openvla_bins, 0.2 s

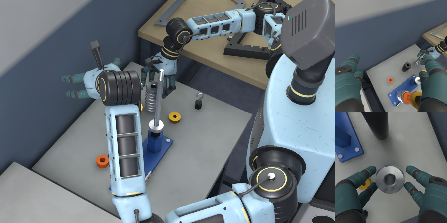R -46 -75 1545, -37 78 51, -63 -61 47, 54, tips 19 -35 131, 19 35 131, -19 34 131, -19 -35 131. L -174 -81 1101, -37 -16 91, 89 -34 30, 112, tips 19 66 131, 19 -66 131, -19 -66 131, -19 66 131. Base. Camera 1897, 8 -66 -74

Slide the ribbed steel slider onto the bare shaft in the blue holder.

130 116 114 128 128 128 122 128 128 128 128 128 128 128 128 128 128 128 128 128 128 128 128 128 128 255 128 128 128 128 128 128 128 128 128 128 128 128 128 128 128
